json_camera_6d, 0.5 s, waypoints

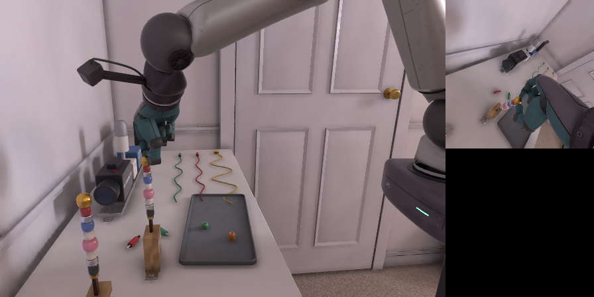R -135 28 560, -1 96 29, -42 -26 87, 5, tips 15 32 106, 18 60 108, 7 45 63, -10 43 56, -22 42 51. Base. Camera 401, 0 -96 -28
{"arm": {"position": [-0.135, 0.028, 0.560], "rotation": [-0.908, 0.113, -0.404, -0.420, -0.263, 0.869], "gripper": 0.005, "thumb": [0.015, 0.032, 0.106], "index": [0.018, 0.060, 0.108], "middle": [0.007, 0.045, 0.063], "ring": [-0.010, 0.043, 0.056], "little": [-0.022, 0.042, 0.051]}, "base": [0.000, 0.000, 0.000]}

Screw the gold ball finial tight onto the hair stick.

{"arm": {"position": [-0.136, 0.030, 0.559], "rotation": [-0.906, 0.116, -0.408, -0.424, -0.261, 0.868], "gripper": 0.018, "thumb": [0.016, 0.023, 0.107], "index": [0.017, 0.070, 0.108], "middle": [0.007, 0.044, 0.068], "ring": [-0.010, 0.041, 0.060], "little": [-0.022, 0.040, 0.054]}, "base": [0.000, 0.000, 0.000]}
